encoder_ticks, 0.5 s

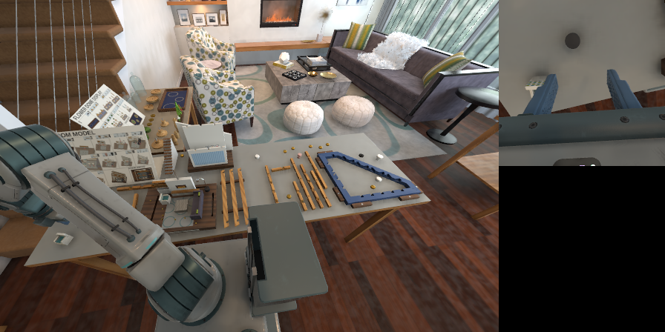R joints 43 45 23 89 -26 50 -90, 565 -277 102, -1 -6 -100, -99 16 0, 62. Torso joints 511. Base. Head -97 49. Camera -86 73 740, -8 -66 -75, -99 12 0
2532,2563,2305,3064,1757,2612,1025,62,511,0,0,2048,945,2602

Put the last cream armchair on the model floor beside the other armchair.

2446,2695,2311,2832,1786,2712,1054,62,511,0,0,2048,946,2602
